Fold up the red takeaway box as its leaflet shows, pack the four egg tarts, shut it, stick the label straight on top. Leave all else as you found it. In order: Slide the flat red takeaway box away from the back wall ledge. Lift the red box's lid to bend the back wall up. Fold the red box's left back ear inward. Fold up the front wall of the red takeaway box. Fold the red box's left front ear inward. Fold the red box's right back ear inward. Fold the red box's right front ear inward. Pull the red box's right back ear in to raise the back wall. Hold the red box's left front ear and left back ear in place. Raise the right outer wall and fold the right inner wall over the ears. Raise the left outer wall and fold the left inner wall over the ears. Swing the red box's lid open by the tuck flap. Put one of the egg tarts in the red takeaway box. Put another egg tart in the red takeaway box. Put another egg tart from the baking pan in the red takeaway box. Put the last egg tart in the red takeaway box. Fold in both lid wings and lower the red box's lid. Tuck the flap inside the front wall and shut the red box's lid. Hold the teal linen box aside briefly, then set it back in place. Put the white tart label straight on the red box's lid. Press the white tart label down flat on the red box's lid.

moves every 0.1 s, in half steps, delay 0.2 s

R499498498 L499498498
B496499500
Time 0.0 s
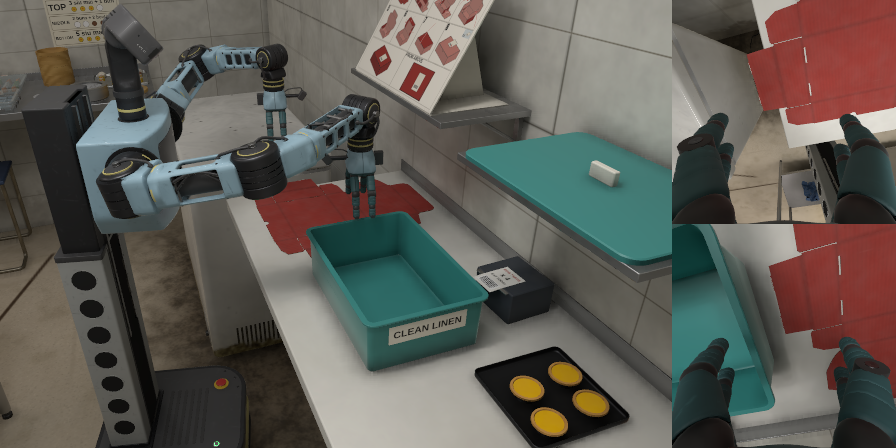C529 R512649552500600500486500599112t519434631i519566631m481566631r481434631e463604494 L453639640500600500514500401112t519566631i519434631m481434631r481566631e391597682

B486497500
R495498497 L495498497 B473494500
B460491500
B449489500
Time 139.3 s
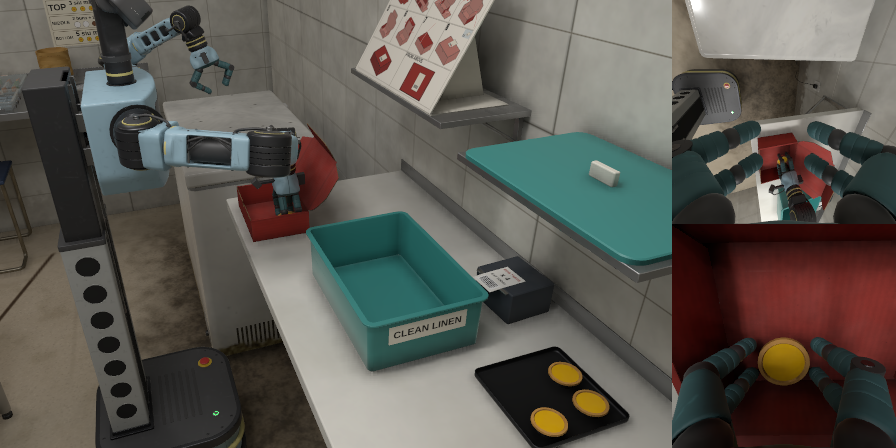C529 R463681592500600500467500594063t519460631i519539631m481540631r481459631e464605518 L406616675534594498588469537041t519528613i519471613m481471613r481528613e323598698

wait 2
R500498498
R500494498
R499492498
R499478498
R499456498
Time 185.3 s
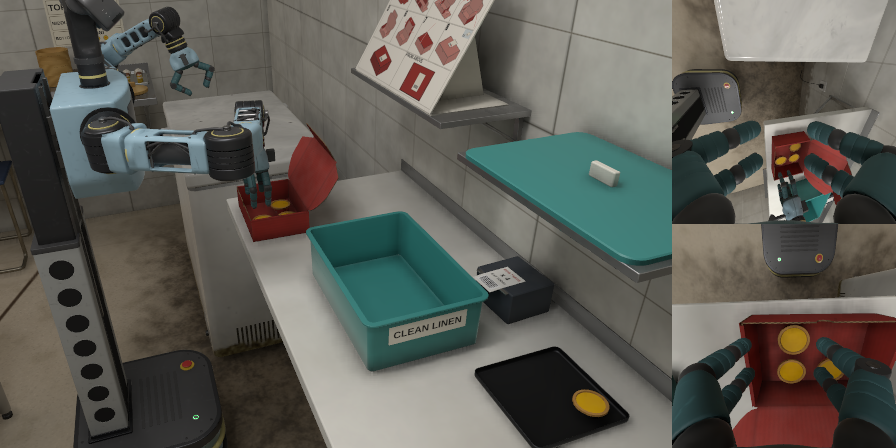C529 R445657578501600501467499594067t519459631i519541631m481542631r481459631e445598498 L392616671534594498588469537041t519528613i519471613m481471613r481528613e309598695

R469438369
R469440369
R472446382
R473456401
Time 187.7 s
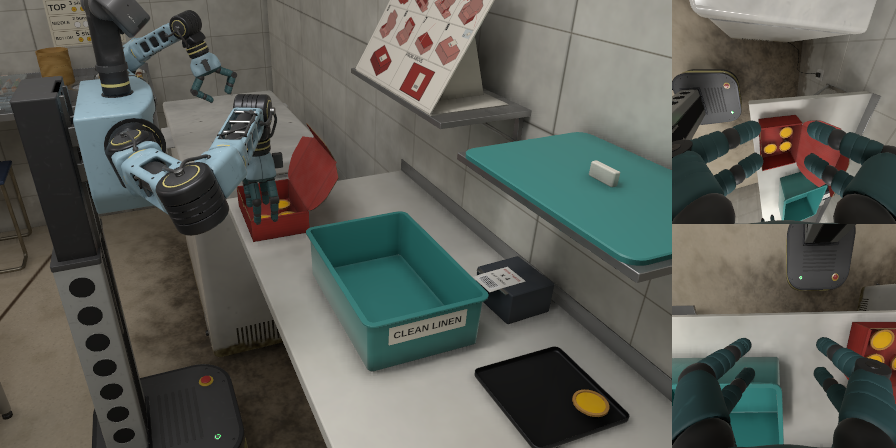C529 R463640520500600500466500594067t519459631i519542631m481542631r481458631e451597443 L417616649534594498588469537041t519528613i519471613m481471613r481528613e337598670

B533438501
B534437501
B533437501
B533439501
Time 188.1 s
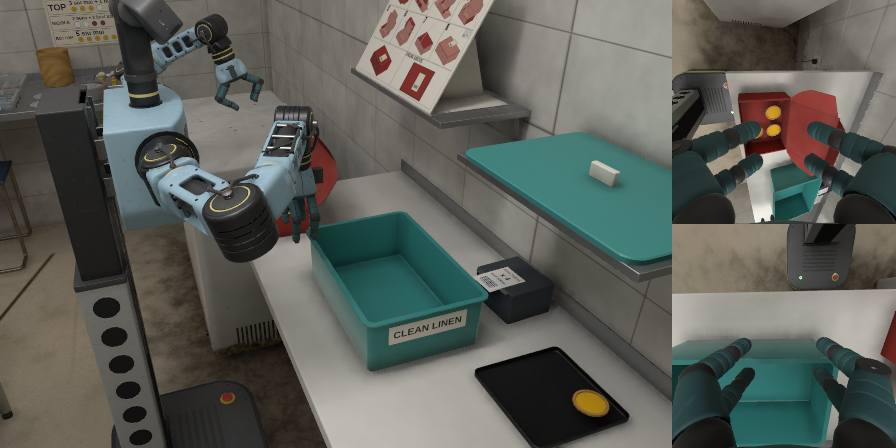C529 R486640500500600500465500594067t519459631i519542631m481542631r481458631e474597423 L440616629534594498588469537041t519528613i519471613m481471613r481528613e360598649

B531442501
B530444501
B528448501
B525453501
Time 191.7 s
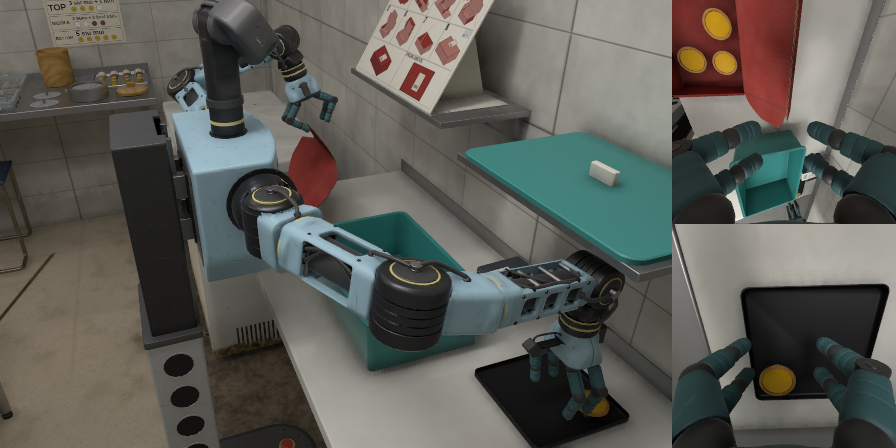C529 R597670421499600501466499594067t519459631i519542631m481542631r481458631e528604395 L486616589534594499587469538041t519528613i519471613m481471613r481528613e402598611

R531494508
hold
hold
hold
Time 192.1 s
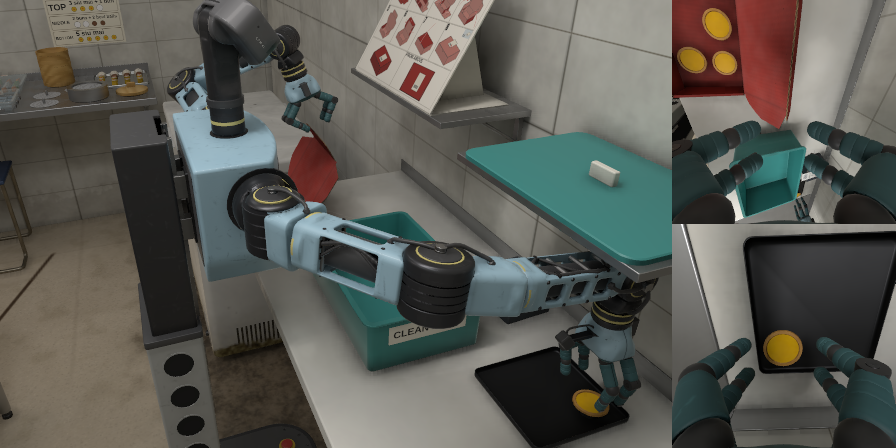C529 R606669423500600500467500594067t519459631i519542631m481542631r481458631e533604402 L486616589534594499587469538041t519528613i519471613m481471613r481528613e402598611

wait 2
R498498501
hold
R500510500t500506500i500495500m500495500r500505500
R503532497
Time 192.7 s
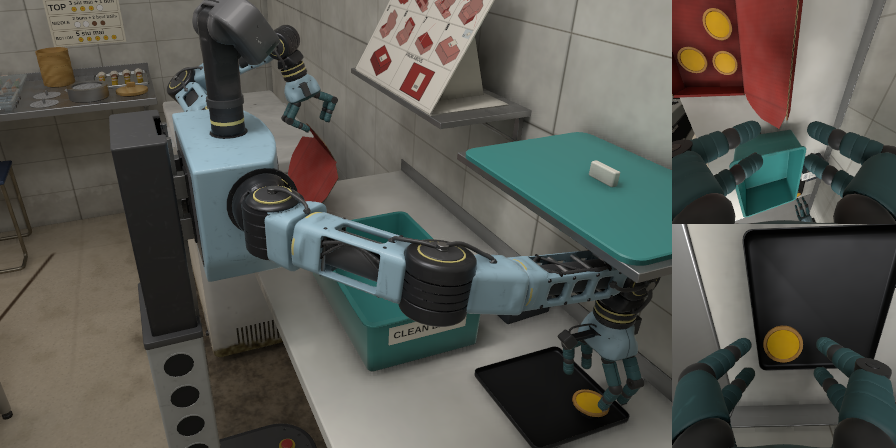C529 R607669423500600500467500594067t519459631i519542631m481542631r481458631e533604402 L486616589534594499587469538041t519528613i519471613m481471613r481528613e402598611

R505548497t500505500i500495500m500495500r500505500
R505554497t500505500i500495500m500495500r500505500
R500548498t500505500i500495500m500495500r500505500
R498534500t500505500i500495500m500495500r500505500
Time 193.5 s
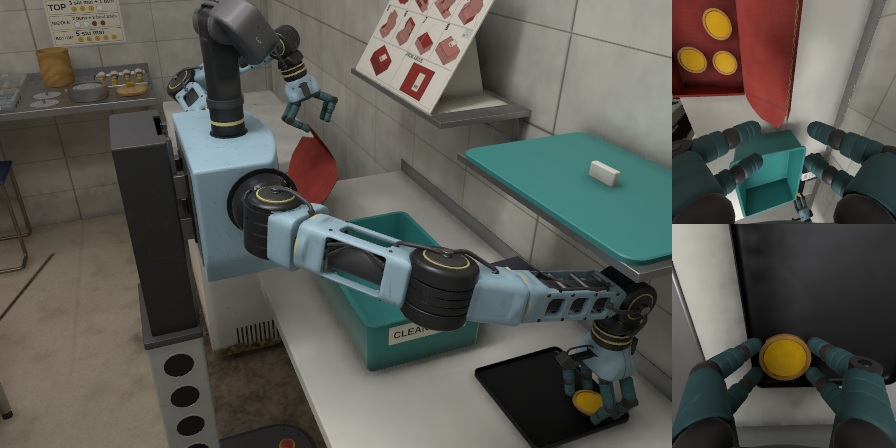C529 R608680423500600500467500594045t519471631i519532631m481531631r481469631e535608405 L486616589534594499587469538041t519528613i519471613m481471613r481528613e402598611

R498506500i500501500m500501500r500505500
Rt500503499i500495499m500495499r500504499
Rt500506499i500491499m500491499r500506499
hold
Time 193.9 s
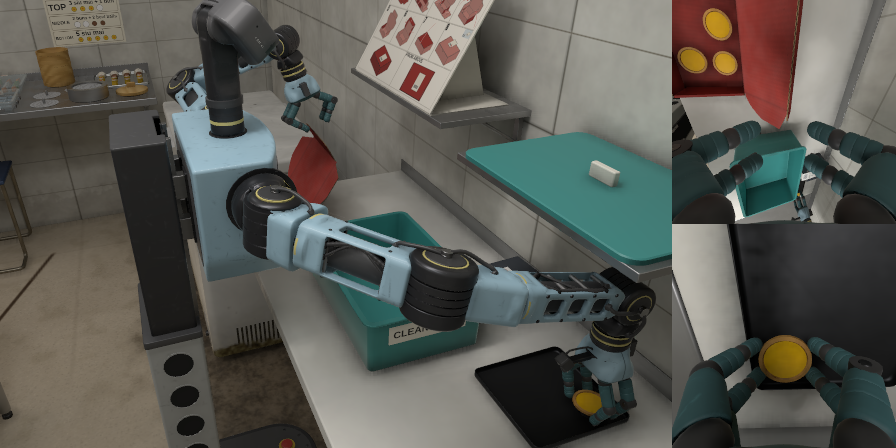C529 R608680423500600500467500594045t519470631i519532631m481532631r481472631e535608405 L486616589534594499587469538041t519528613i519471613m481471613r481528613e402598611

Ri500493499m500493499r500506499
Rm500494499
Rm500495499
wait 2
R498474500
R496450499
R491434496e494470484
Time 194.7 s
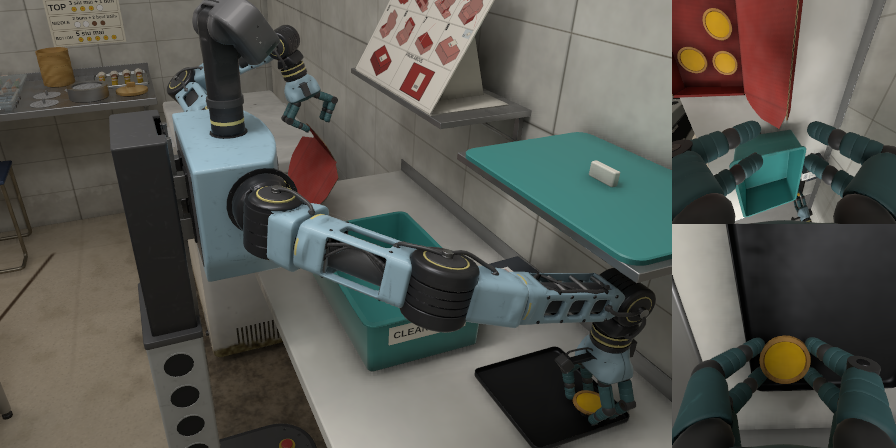C529 R608680423500600500467500594041t519473630i519529631m481529631r481474631e535608405 L486616589534594499587469538041t519528613i519471613m481471613r481528613e402598611

R479436493
R446454485
R409476475
R375492473500498502500
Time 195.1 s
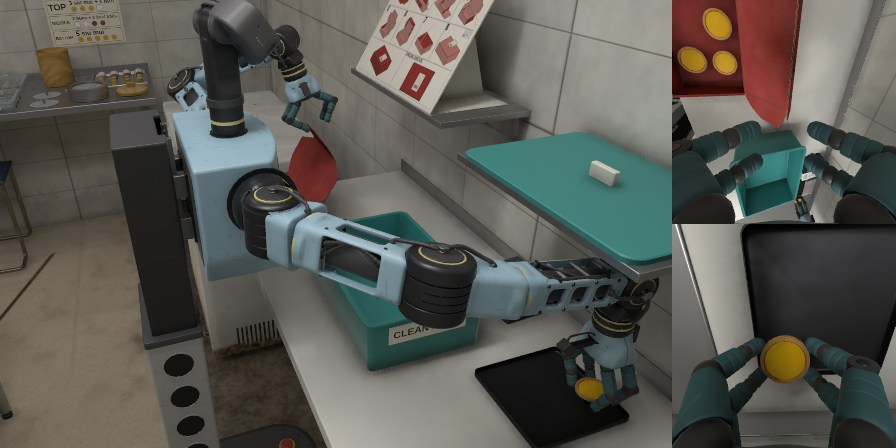C529 R605671422501600500467500594040t519473630i519529631m481529631r481474631e532604400 L486616589534594499587469538041t519528613i519471613m481471613r481528613e402598611

R354496474
R340496481
R331494485
R323490491501498502500
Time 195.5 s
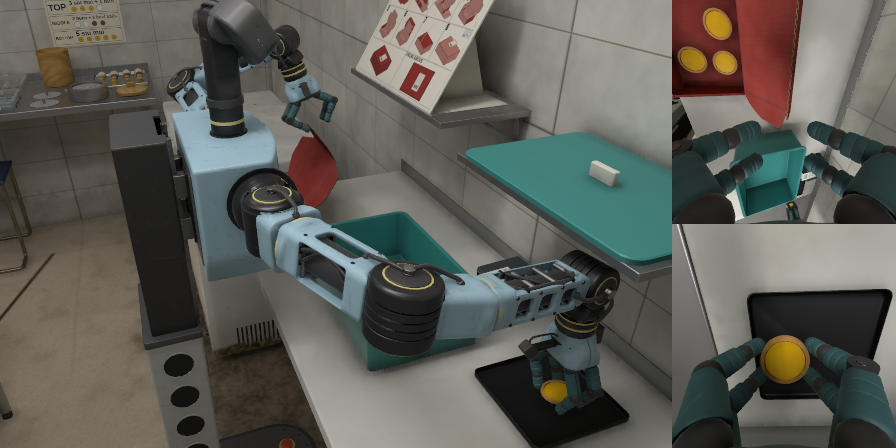C529 R585670418501600500466501594040t519473630i519529631m481528631r481474631e516603384 L486616588534594499587469538041t519528613i519471613m481471613r481528613e402598611

R318482496e353506443
R322464513e360510457
R337444536
R373418570501498502500
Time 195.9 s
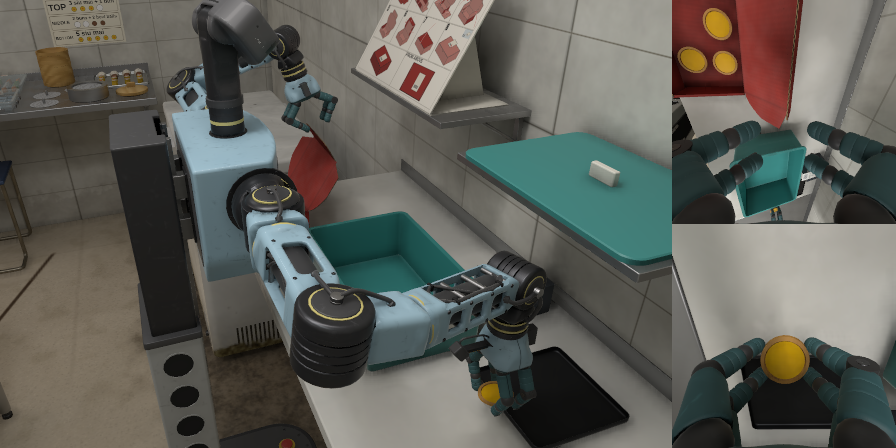C529 R558667417501600500466501594040t519473630i519529631m481528630r481474631e494604374 L486616589534594499587469538041t519528613i519471613m481471613r481528613e402598611

R413400600
R448392625
R468396638
R470412647
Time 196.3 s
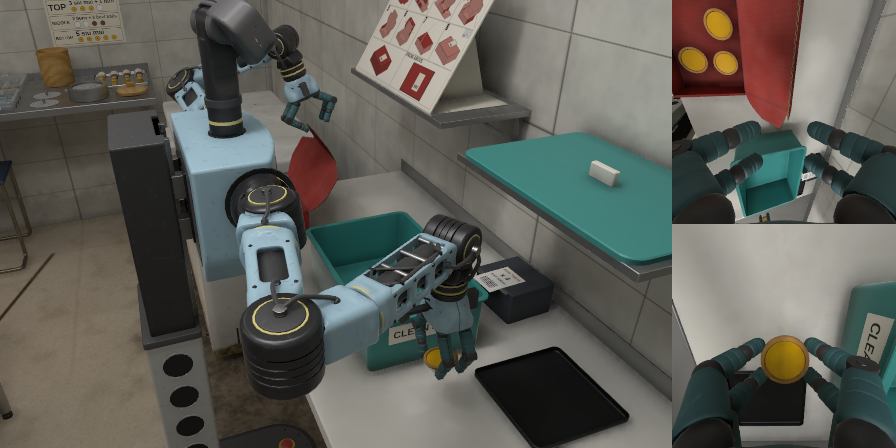C529 R541653430501600500465500594040t519473630i519529631m481528630r481475631e490604373 L485616589534594499587469538041t519528613i519471613m481471613r481528613e402598611

R465432648500498502500
R461456631
R462476604501498502500
R471490567
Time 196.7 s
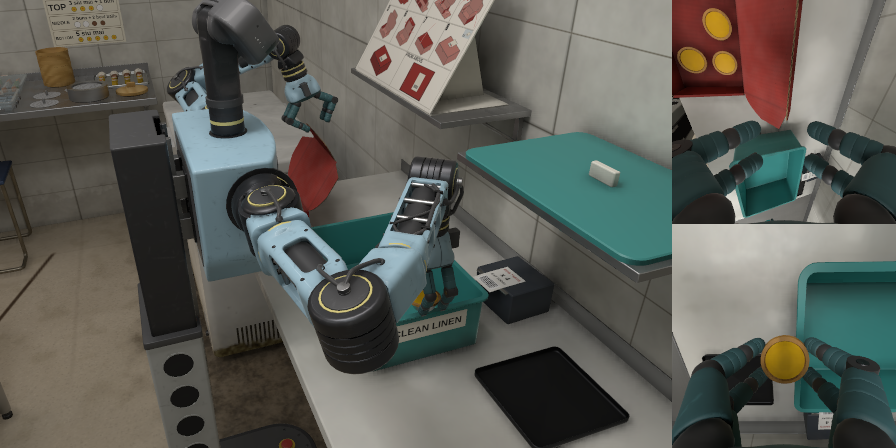C529 R537641452501600499465501594040t519473630i519529631m481528630r481475631e512600381 L486616589534594499587469538041t519528613i519471613m481471613r481528613e402598611

hold
hold
hold
hold
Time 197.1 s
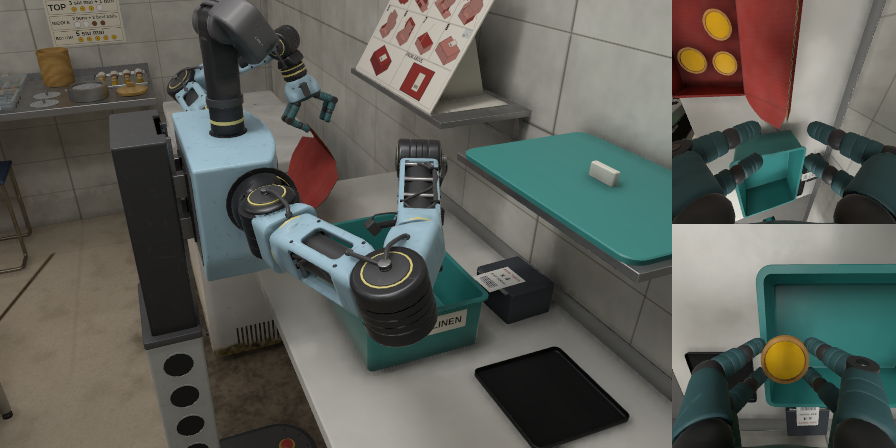C529 R533640460500600500464500593040t519473630i519529631m481528630r481475631e519598386 L485616589534594499587469538041t519528613i519471613m481471613r481528613e402598611

hold
B499502500
R498498500 B495506500
B490513500
B485519499
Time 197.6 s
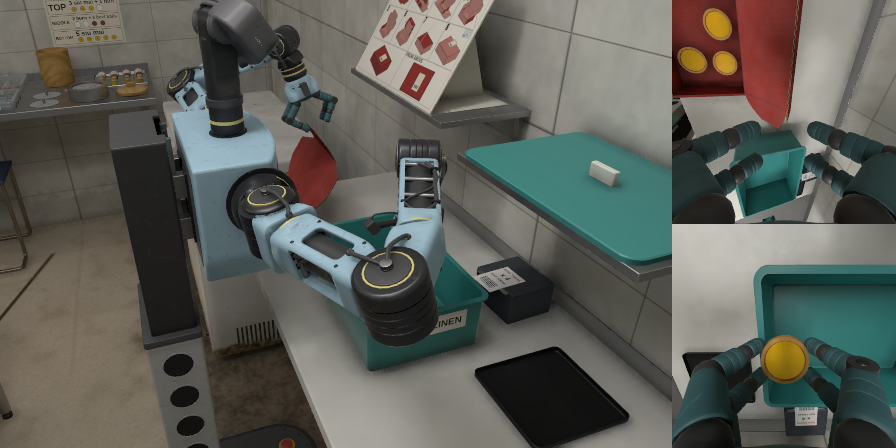C529 R533640461500600500464500593040t519473630i519529631m481528630r481475631e518598387 L485616589534594499587469538041t519528613i519471613m481471613r481528613e401598612

B480526499
B475532499
B470538499
B467542499
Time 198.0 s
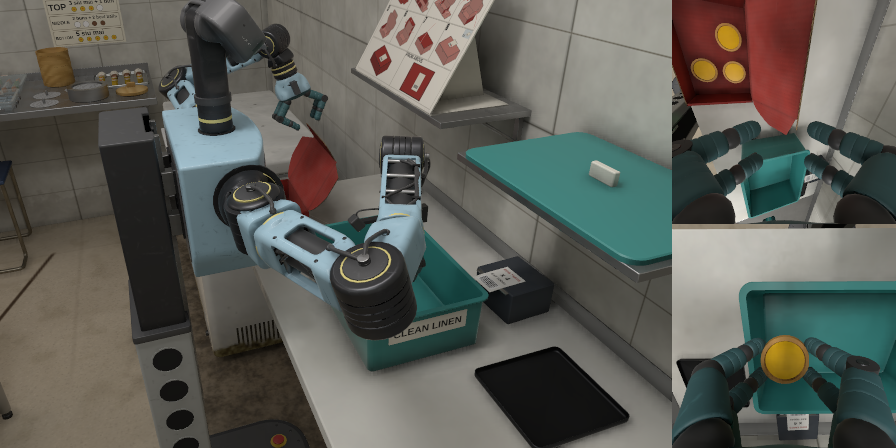C529 R523640466500600500464500593040t519473630i519529631m481528630r481475631e506598394 L476616594534594499587469538041t519528613i519471613m481471613r481528613e390598619

B464546499
B461550499
B458553499
B457555499
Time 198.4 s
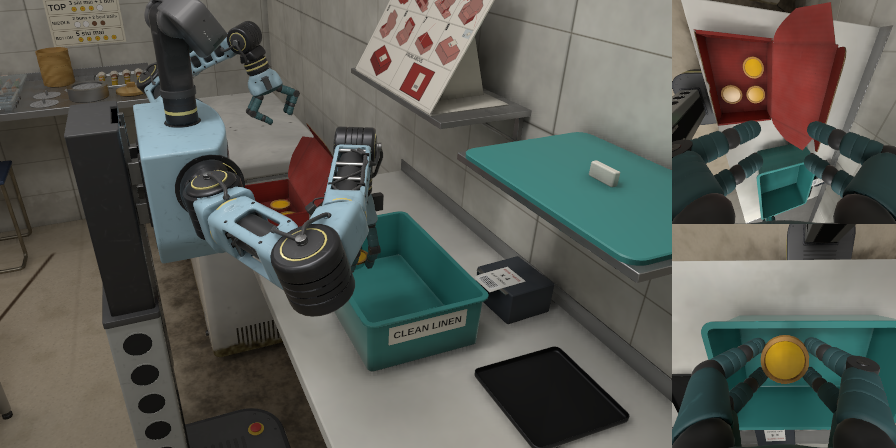C529 R503640478500600500465500594040t519473630i519529631m481528630r481475631e484598406 L455616607534594499588469537041t519528613i519471613m481471613r481528613e369598632

B457556499
B456556499
B456555499
B458554498
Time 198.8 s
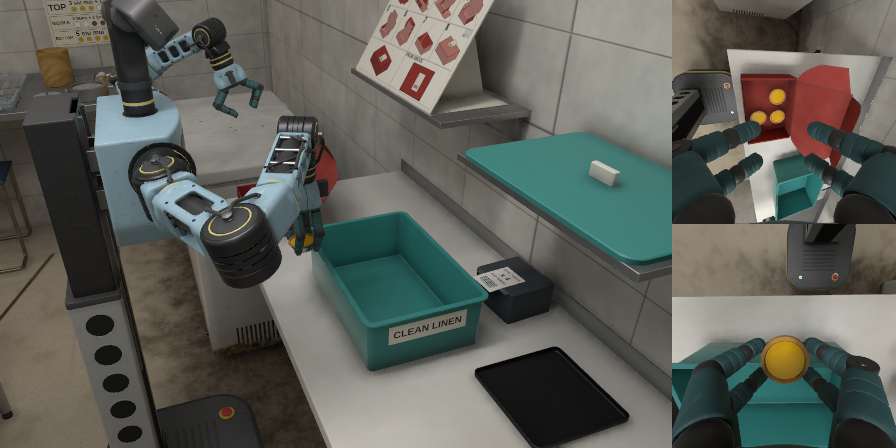C529 R476640494500600500465500594040t519473630i519529631m481528630r481475631e458598422 L430616623534594498588469537041t519528613i519471613m481471613r481528613e343598648

B460552498
B462549499
B464545500
B468541499
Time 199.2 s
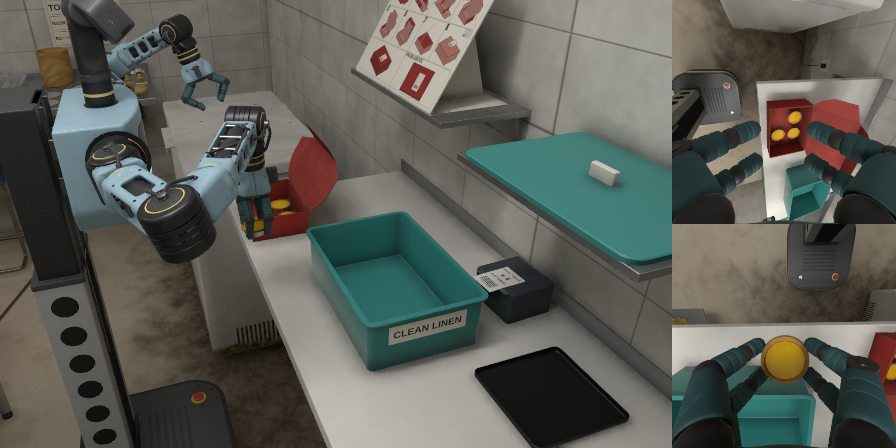C529 R451640509500600500465500594040t519473630i519529631m481528630r481475631e433598437 L405616638534594498588469537041t519528613i519471613m481471613r481528613e320598663

B472536499
B477530499
B481524500
B486517500
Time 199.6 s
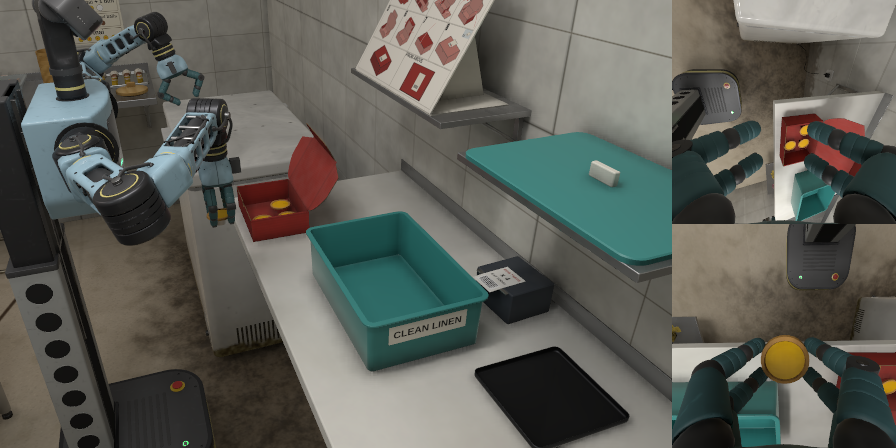C529 R432640520500600500465500594040t519473630i519529631m481528630r481475631e416598447 L386616649534594498588469537041t519528613i519471613m481471613r481528613e303598673

B491511500
hold
hold
hold
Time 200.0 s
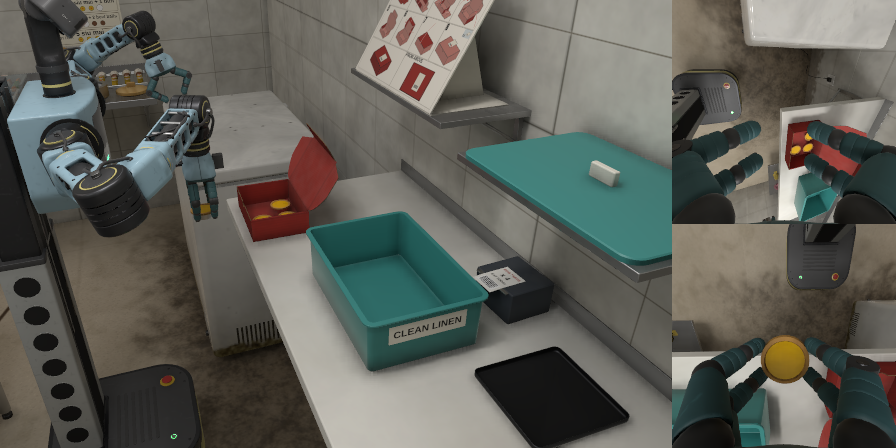C529 R425640524500600500465500594040t519473630i519529631m481528630r481475631e410598450 L379616653534594498588469536041t519528613i519471613m481471613r481528613e297598677

R505506522
R506512549
R510520583
R517528607
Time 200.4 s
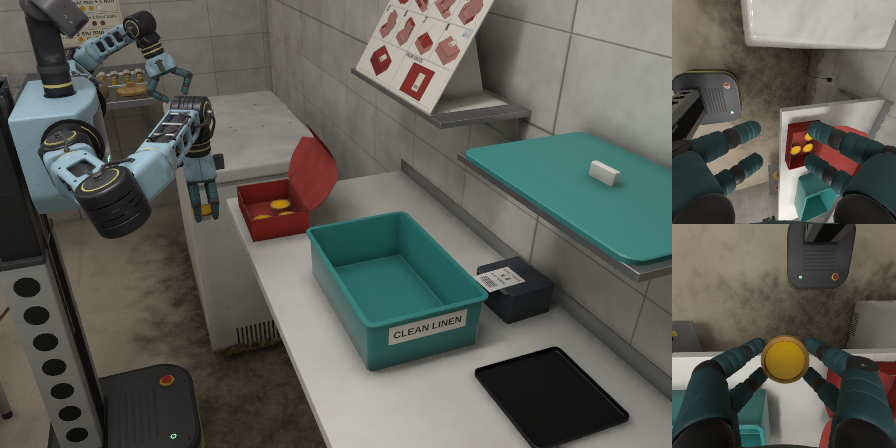C529 R426640525500600500465500594039t519473630i519529631m481528630r481475631e413598453 L380616653534594498588469536041t519528613i519471613m481471613r481528613e297598677

R521532623
R523534629
R522534629502502499500e570502625
R521534631e558498624
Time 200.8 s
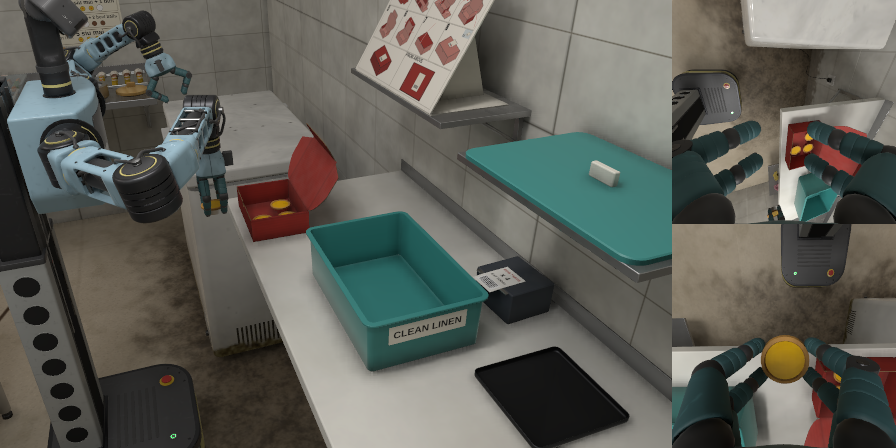C529 R429645542499600499465501594039t519473630i519529631m481528630r481475631e427598469 L380616653534594498588469536041t519528613i519471613m481471613r481528613e297598677

R521534631e547504625
R521534631e537504627
R521534631e527514630
R523534629e517516630
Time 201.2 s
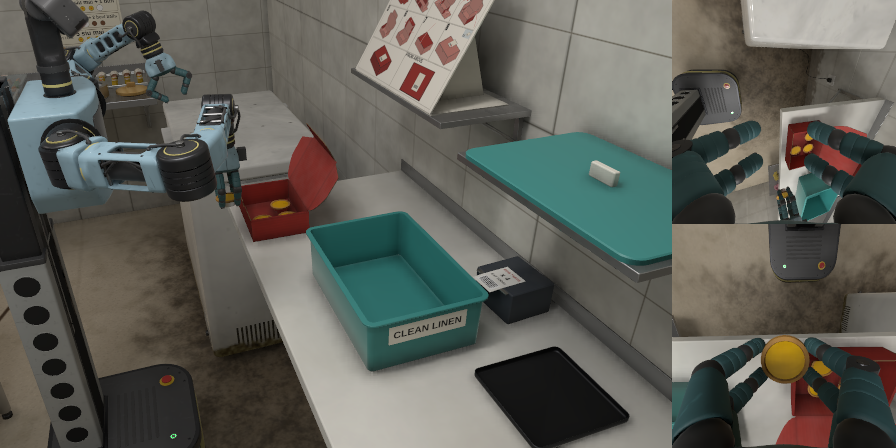C529 R433650562499600499466500594039t519473630i519529631m481528630r481475631e435598489 L380616653534594498588469536041t519528613i519471613m481471613r481528613e297598677

R522534629e507518628
R522534627e497512627
R521532621e490516621
R520528612502502499500e484516614
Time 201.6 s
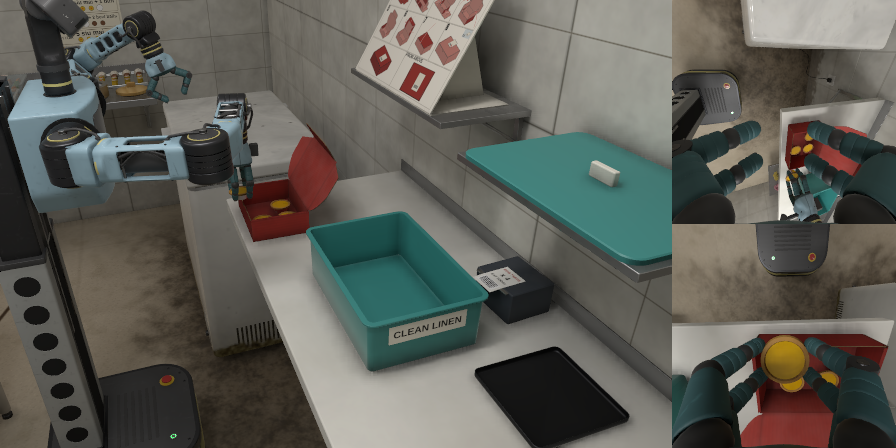C529 R437656583499600499466501594039t519473630i519529631m481528630r481475631e437601509 L380616653534594498588469536041t519528613i519471613m481471613r481528613e297598677

R516522593e481514594
R511518571
R508510543
hold
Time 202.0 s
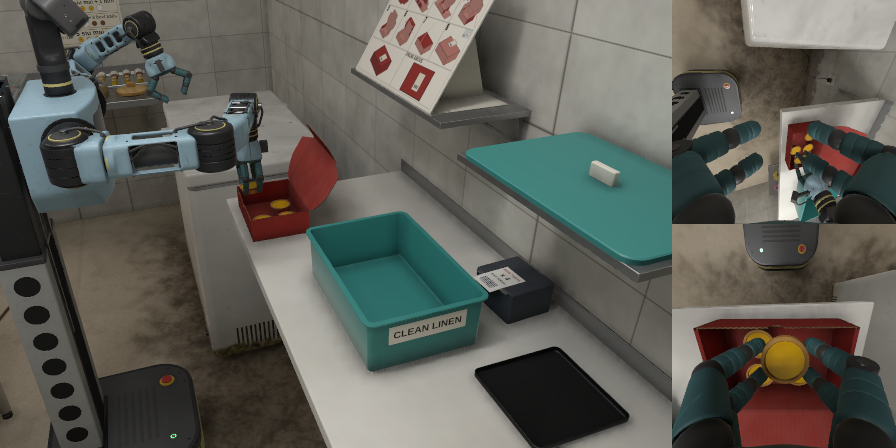C529 R440660600499600499467501594039t519473630i519529631m481528630r481475631e434603525 L380616653534594498588469536041t519528613i519471613m481471613r481528613e297598677

hold
hold
hold
hold
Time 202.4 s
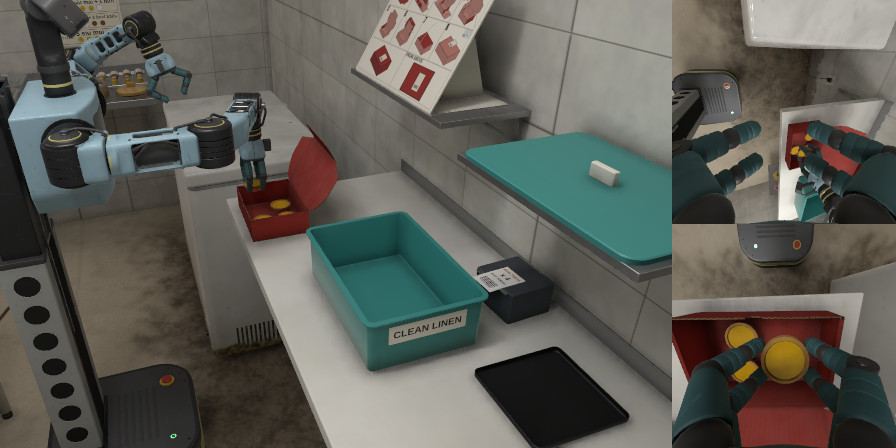C529 R440661604499600500467500594039t519473630i519529631m481528630r481475631e433603528 L380616653534594498588469536041t519528613i519471613m481471613r481528613e297598677

R502512499
R506528500500498498500
R507552498
R504570499
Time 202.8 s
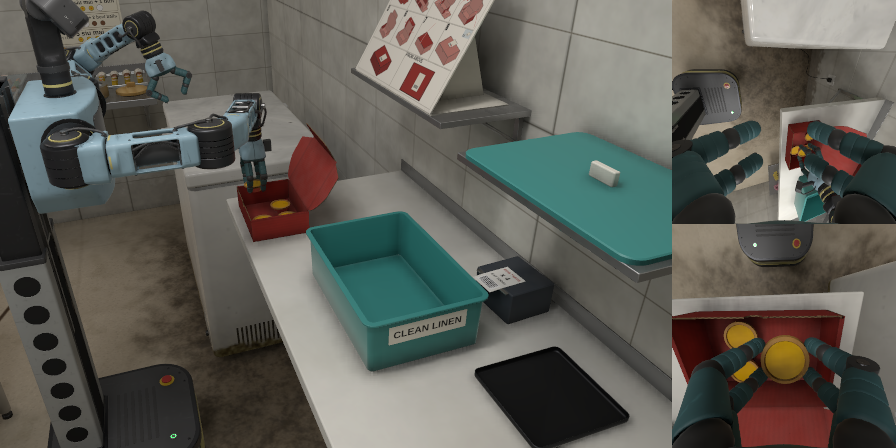C529 R441663604500600500467500594039t519473630i519529631m481528630r481475631e433604528 L380616653534594498588469536041t519528613i519471613m481471613r481528613e297598677

R500576498
R499572498
R499560498
R497546497
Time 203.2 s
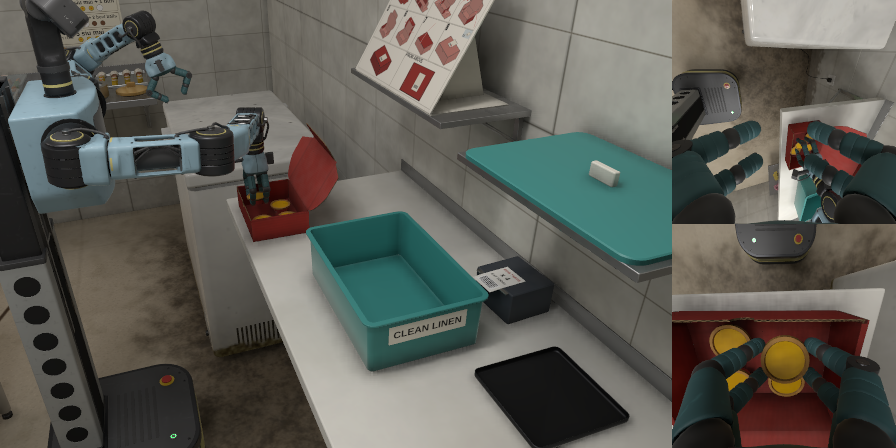C529 R442674604500600500466500594039t519473630i519529631m481528630r481475631e433609529 L380616653534594498588469536041t519528613i519471613m481471613r481528613e297598677

R499532498
R499522498
hold
R499504498
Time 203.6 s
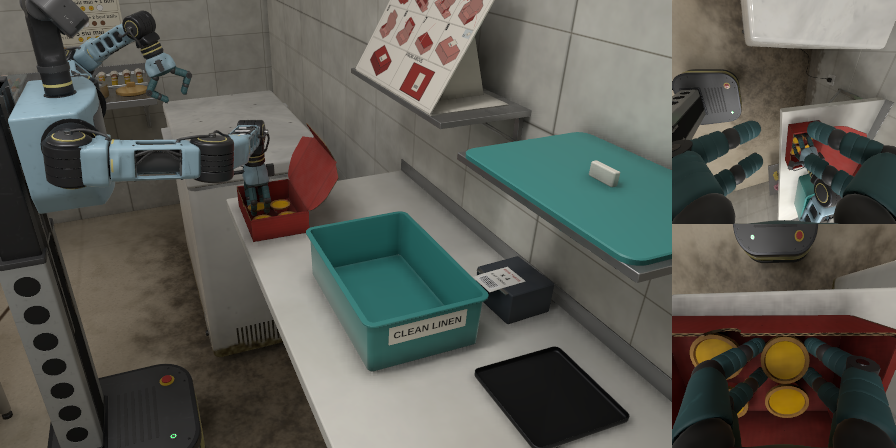C529 R441681604500600500466500594039t519473630i519529631m481528630r481475631e432613529 L380616653534594498588469536041t519528613i519471613m481471613r481528613e297598677

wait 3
Rt500502500i500497500m500497500r500503500
Rt500501500i500499500m500499500r500501500
Rt500499500i500501500m500501500r500499500
Rt500497500i500503500m500503500r500497500
Rt500495500i500505500m500505500r500495500
Rt500486500i500514500m500514500r500484500
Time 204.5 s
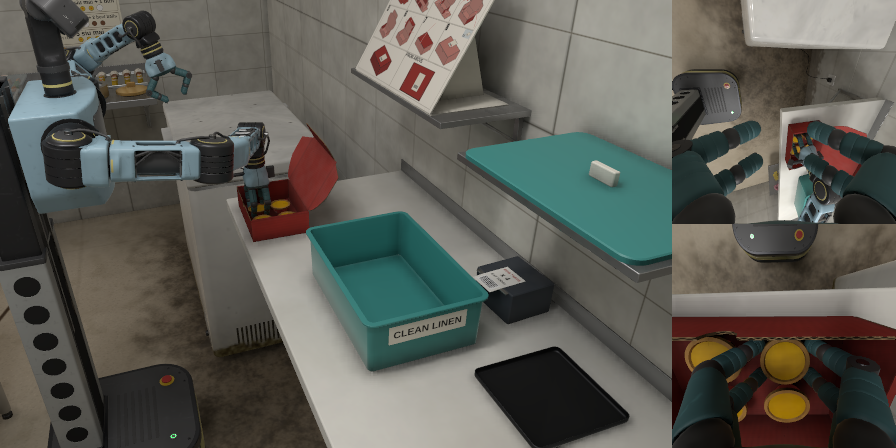C529 R441681604500600500466500594042t519472631i519530631m481529631r481473631e432613529 L380616653534594498588469536041t519528613i519471613m481471613r481528613e297598677

Ri500511500m500512500r500486500
hold
Rt500497500m500503500
hold
